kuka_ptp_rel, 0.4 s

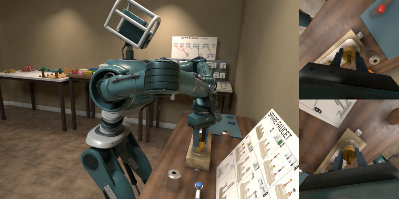R joints 111 38 -114 117 100 -74 113, 388 -133 90, 0 0 -100, -62 -78 0, 36. L joints 103 28 -104 112 98 -80 -152, 390 71 91, 0 1 -100, 81 59 1, 36. Torso joints 358. Base. Camera 410 -904 458, -28 92 -26, 95 30 3

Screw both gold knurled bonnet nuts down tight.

R: PTP_REL {A1 -0.45, A2 0.44, A3 0.53, A4 0.20, A5 -0.39, A6 -0.05, A7 -4.73}
R: GRIP(47.1)
L: PTP_REL {A1 0.03, A2 0.00, A3 -0.05, A4 -0.06, A5 0.08, A6 0.00, A7 4.96}
L: GRIP(47.3)
